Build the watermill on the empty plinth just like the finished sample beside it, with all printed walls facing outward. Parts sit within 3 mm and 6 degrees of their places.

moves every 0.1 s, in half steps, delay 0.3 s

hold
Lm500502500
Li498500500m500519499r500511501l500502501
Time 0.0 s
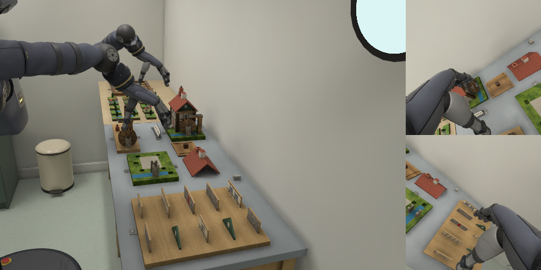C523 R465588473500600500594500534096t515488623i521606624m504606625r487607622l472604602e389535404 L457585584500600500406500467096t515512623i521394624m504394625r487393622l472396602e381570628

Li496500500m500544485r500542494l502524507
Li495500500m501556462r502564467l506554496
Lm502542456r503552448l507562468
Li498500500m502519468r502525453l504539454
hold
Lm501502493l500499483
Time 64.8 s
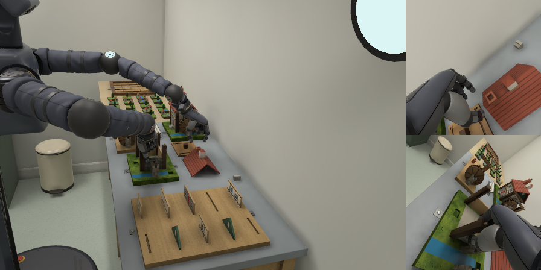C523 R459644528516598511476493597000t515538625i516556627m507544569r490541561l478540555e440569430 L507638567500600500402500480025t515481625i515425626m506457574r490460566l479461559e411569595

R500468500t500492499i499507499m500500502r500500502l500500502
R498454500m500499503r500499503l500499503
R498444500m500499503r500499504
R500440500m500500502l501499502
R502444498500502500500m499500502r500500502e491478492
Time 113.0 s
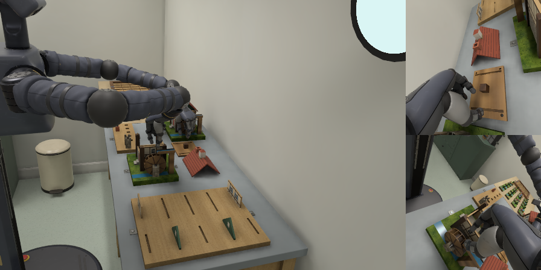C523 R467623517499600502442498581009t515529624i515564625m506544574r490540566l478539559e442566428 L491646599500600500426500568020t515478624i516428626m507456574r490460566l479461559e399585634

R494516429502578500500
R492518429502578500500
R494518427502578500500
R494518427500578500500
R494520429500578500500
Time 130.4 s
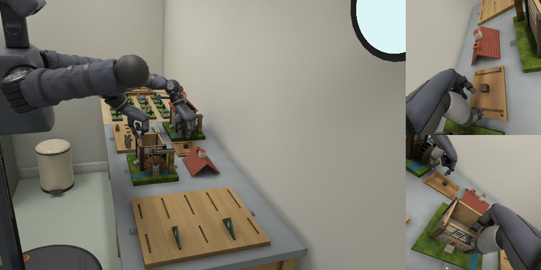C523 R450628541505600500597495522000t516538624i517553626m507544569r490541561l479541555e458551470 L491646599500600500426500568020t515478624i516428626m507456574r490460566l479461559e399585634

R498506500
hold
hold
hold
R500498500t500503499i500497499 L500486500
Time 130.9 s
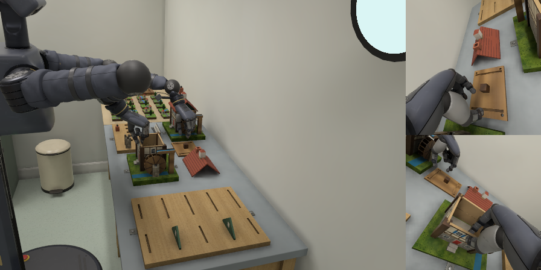C523 R450632541505600501597495522000t516538624i517554626m507544569r490541561l479541555e458553471 L491646599500600500426500568020t515478624i516428626m507456574r490460566l479461559e399585634

Rt500501500i500499500 L500476500500496500500
R500496500t500499500i500502500 L501476496500486500500
R500494500t500497500i500503500 L502486490500472500500e496470511
R500488500t501496500i500504500 L505494487502456500500
R500482500t500492500i499509500m500500501r500500501l500500501 L506498483502444500500
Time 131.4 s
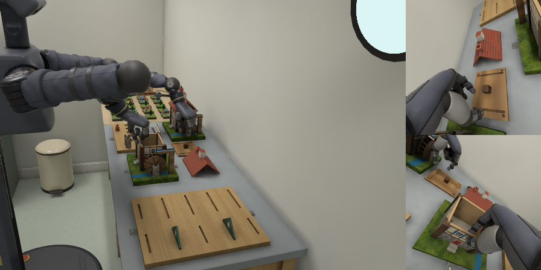C523 R450631542505600501597495522000t515537625i517555626m507544569r490541561l479541555e458553470 L491642598500600500423500564020t515478624i516428626m507456574r490460566l479461559e398582635

R498480498t500495500m500500503r500500502l500499502 L504502478500440498500
R500478498m500499503r500499503l500498503 L504506478498440498500e511486488
R503478496m500499503r500499503l501499503 L506508481498438500500e511520484
R513480484m500500502r500500502 L508512481500436500500
R529482465m500500502r500500502e483490442 L508514481500440500500
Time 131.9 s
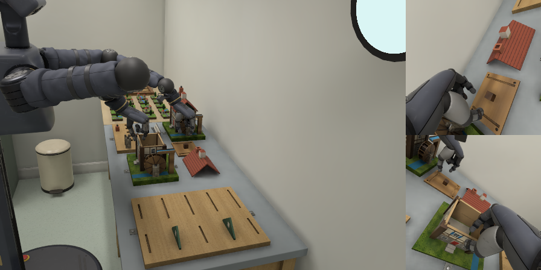C523 R450627541505600501597495522009t515530625i516564626m507544571r490540563l478540557e458550469 L492642594500600500402500520020t515478624i516428626m507456574r490460566l479461559e400573635

R548484442l500500501e475492411 L508512481500452500500
R562490425r500500501e463506389 L503518486500468500500
R570496414e451520380 L499518494500484500500
R575498411e442528384 L500514502
R575502411e438542392 L500508502
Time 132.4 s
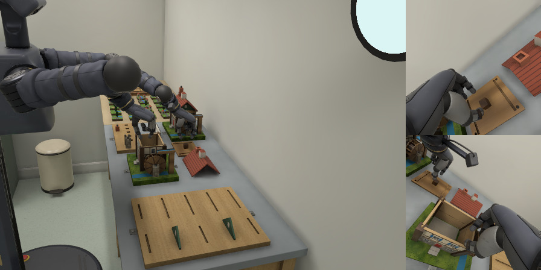C523 R460622530505600501597495522009t515530625i516564626m507543574r490540566l479539559e452549450 L494646589500600500404500472020t515478624i516428626m507456574r490460566l479461559e405577627

R577506411e437550406
R578508408
R578510408
R577514410
R575516411
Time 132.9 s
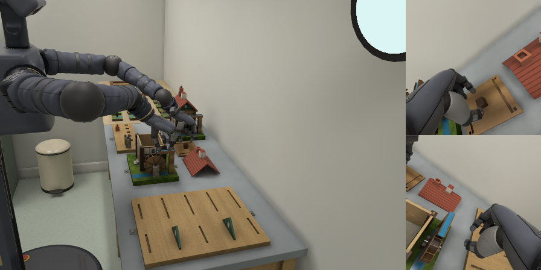C523 R481623505505600501597495522009t515530625i516564626m507543574r490540566l478539559e435560422 L494649589500600500405500470020t515478624i516428626m507456574r490460566l479461559e405578626

R575516409
R577518410500498498500
R577520410
R577522410
R577524410
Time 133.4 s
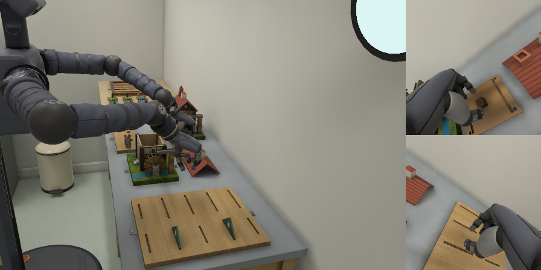C523 R503628479505600501597495522009t515530625i516564626m507543574r490540566l478539559e425566413 L494648589500600500405500470020t515478624i516428626m507456574r490460566l479461559e405578626

R575522411
R570524418
R559526428500500498500
R546526446e526498522
R529526465
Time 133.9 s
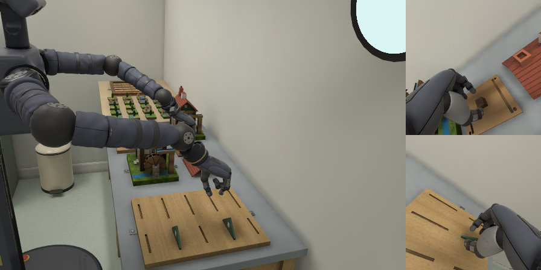C523 R524634455505600501597495523009t515530625i516564626m507543574r490540566l478539559e428567415 L494648589500600500405500470020t515478624i516428626m507456574r490460566l479461559e405578626

R513524484
R503520496
R500510500
hold
hold
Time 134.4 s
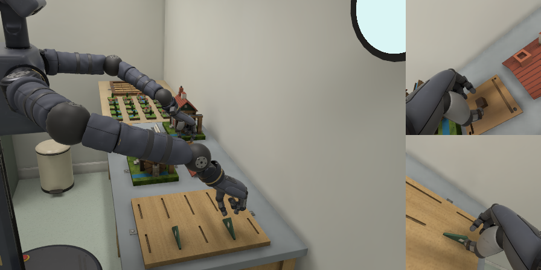C523 R531641446506600502597494523009t515530625i516564626m507543574r490540566l478539559e433568419 L494648589500600500405500470020t515478624i516428626m507456574r490460566l479461559e405578626

L500502502t500499500i499502500
L500514502t500495500i499506500
L499526504500498500500i500507500
L500530502t500495500i500507500
L500524502t500495500i501507500
Lt500496500i501507500
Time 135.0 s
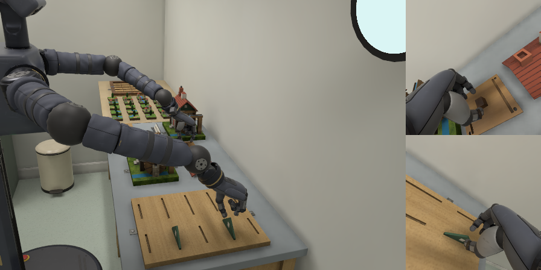C523 R531642446506600502597494523009t515530625i516564626m507543574r490540566l478539559e433568419 L494650589500600500405500470016t515475624i515431626m507456574r490460566l479461559e405580626

L498504500t500496500i501507500
Lt500498499i500505498
L498500500t500496499i500506498m500500498r500500498l500500498
L500492500m500500497r500500497
L500480502t501494499i501504499l501500497
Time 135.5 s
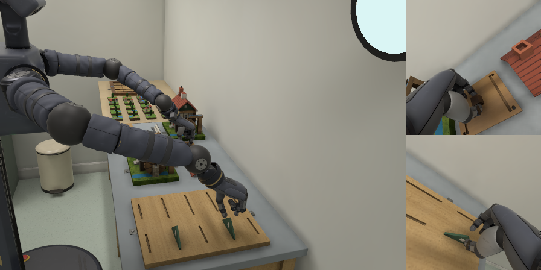C523 R531642446506600502597494523009t515530625i516564626m507543574r490540566l478539559e433568419 L494655590500600500405500469008t515471625i516439627m507456574r490460566l479461559e405582625

L500462502t501495499m500500497r500500497
L498448498
L489430484t500496499m500500498r500499498l500499498
L477416465e498446508
L465410440
